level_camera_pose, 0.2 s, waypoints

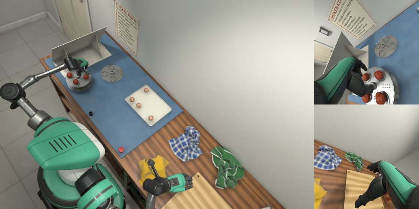R 237 1050 202, 23 97 6, 93 -24 28, 96, tips 15 -12 123, 21 106 124, 4 106 125, -13 107 122, -28 104 102. L -351 1172 926, -18 98 8, -40 0 -91, 31, tips 15 -16 124, 15 -79 125, 6 -44 74, -10 -40 66, -21 -39 59. Base. Camera 1354, 11 85 51, 99 -13 0
R559762301523597506593476528096t500500500i500500500m500500500r500500500l500500500 L412793481482598508460500409031t500500500i500500500m500500500r500500500l500500500 B500500500

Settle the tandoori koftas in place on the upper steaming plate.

L409788480486599503480500402034t501502500i500498500r500500499
